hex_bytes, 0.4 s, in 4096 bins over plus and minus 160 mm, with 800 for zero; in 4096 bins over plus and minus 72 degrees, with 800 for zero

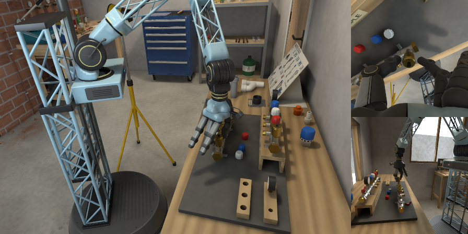R 133 596 835, 0 100 0, -76 0 -65, 42, tips 0 -34 176, 30 124 158, 0 31 178, -30 122 160. Base. Camera 733, -3 51 86, 100 7 0

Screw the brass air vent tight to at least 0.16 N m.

8117F9800800800385B978008008008007FE7F78008008008008037F3800800800
